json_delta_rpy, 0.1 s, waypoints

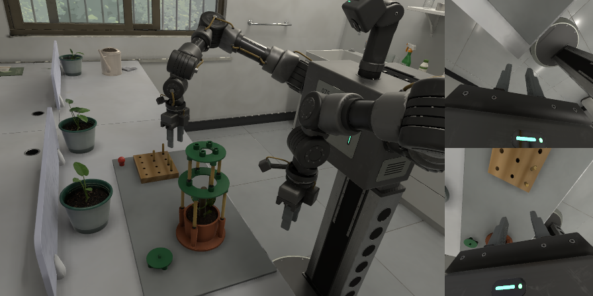R 525 -336 200, 0 1 -100, -79 -61 0, 47. L 390 200 247, 0 0 -100, -87 -50 0, 30. Base. Camera 814 666 773, -38 -78 -49, -92 39 8

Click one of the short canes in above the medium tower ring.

{"right": {"position": {"x": 0.9, "y": -50.8, "z": -62.1}, "rotation": {"roll": -0.2, "pitch": -0.4, "yaw": 1.8}, "grip": 0.30}, "base": {"forward": 1.0, "left": 0.0, "turn_left": 0.0}}
